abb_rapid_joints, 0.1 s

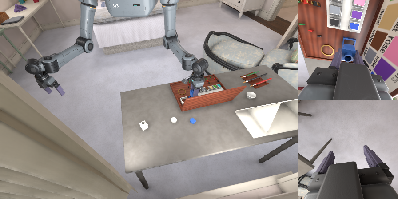R joints 22 13 7 77 41 -105 -51, 519 -439 167, 0 0 -100, 0 -100 0, 94. L joints -9 -1 30 105 25 -98 60, 309 456 90, 0 -1 -100, 91 42 0, 37. Torso joints 548. Base. Camera 992 375 789, -62 -22 -75, -23 97 -9
T_ROB_R: MoveAbsJ [22.2,13.2,6.8,77.3,40.9,-104.7,-51.4], vmax, fine, tool0;
T_ROB_R: g_MoveTo 94.0;
T_ROB_L: MoveAbsJ [-8.5,-1.4,29.7,105.1,25.2,-98.0,60.1], vmax, fine, tool0;
T_ROB_L: g_MoveTo 37.4;
Set_torso [547.6];
Set_base [0.0,0.0,0.0];

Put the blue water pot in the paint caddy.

T_ROB_L: MoveAbsJ [-7.8,-2.0,30.9,102.8,25.0,-95.8,58.9], vmax, fine, tool0;
T_ROB_L: g_MoveTo 27.6;
Set_base [0.1,0.0,0.0];
